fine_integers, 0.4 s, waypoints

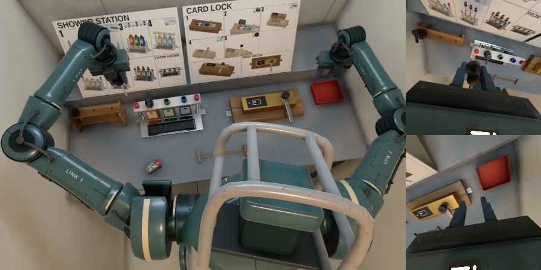R 581 -357 190, 1 0 -100, 0 -100 0, 34. L 482 370 316, 1 0 -100, 17 -99 0, 31. Base. Camera 8 100 1089, 35 0 -94, 0 -100 0
58057,-35682,19009,31402,53,83,3401,48235,36979,31619,31276,2599,114,3099,0,0,0

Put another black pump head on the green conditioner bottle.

58064,-35689,19043,31409,52,90,3401,49124,27352,30295,31178,2728,103,1535,8,-5,-3
